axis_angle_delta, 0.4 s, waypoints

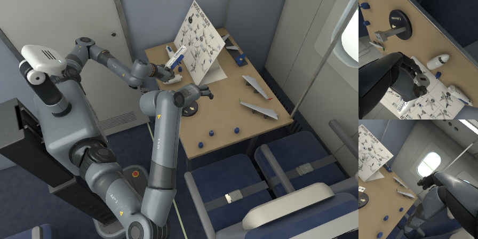R 474 -171 1217, 30 7 -95, 94 17 31, 96, tips 17 -13 122, 29 106 123, 6 107 125, -18 107 121. L 546 241 994, 63 70 -35, -40 67 62, 32, tips 18 -23 123, 26 -73 124, 6 -70 124, -14 -42 56. Base. Camera 210 -648 1939, 21 51 -84, 88 -47 -6

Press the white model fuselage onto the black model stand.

right position: 0.0 0.0 0.0
left position: -0.9 -5.7 2.1; rotation: 0.69 0.07 -0.72 26.6; gripper: 1.8; thumb: 0.9 -5.4 -3.0; index: -0.3 3.1 -1.1; middle: 0.0 2.8 -1.4; ring: 0.0 0.1 0.1
base: 0.0 0.0 0.0
